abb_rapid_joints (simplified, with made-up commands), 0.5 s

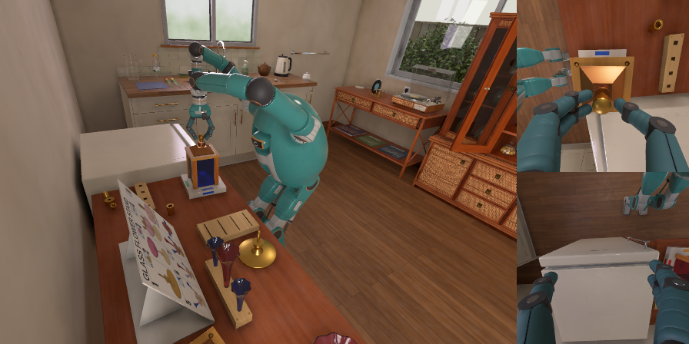R joints 101 119 -45 115 123 -111 -58, 324 -414 330, 0 0 -100, 0 100 0, 126, tips 0 -75 146, 12 74 147, -12 74 147. L joints 146 44 -96 92 -55 82 64, 456 -8 266, -1 -2 -100, 99 -15 0, 30, tips 0 24 146, 12 -23 147, -12 -23 147. Torso joints 406. Base. Camera 818 1030 737, -47 -72 -51, -86 51 8
T_ROB_R: MoveAbsJ [100.7,118.7,-45.1,114.8,122.9,-110.7,-58.0], v10, fine, tool0;
T_ROB_R: g_MoveTo 126.1;
T_ROB_R: Set_thumb [0.0,-74.9,145.6];
T_ROB_R: Set_index [11.5,73.7,146.7];
T_ROB_R: Set_middle [-11.5,73.7,146.7];
T_ROB_L: MoveAbsJ [145.7,43.8,-96.3,91.6,-54.9,81.9,63.7], v10, fine, tool0;
T_ROB_L: g_MoveTo 30.1;
T_ROB_L: Set_thumb [0.0,24.4,145.5];
T_ROB_L: Set_index [11.5,-22.6,146.7];
T_ROB_L: Set_middle [-11.5,-23.0,146.6];
Set_torso [405.8];
Set_base [0.0,0.0,0.0];

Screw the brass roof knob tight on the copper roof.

T_ROB_R: MoveAbsJ [100.5,118.8,-45.4,114.9,122.8,-110.4,-58.1], v10, fine, tool0;
T_ROB_R: Set_index [11.5,73.6,146.8];
T_ROB_R: Set_middle [-11.5,73.6,146.8];
T_ROB_L: MoveAbsJ [154.5,42.0,-108.7,92.6,-47.2,74.3,124.4], v100, fine, tool0;
T_ROB_L: g_MoveTo 30.3;
T_ROB_L: Set_thumb [0.0,24.5,145.5];
T_ROB_L: Set_index [11.5,-22.6,146.6];
T_ROB_L: Set_middle [-11.5,-23.1,146.6];
Set_torso [407.0];
Set_base [0.1,0.0,0.0];
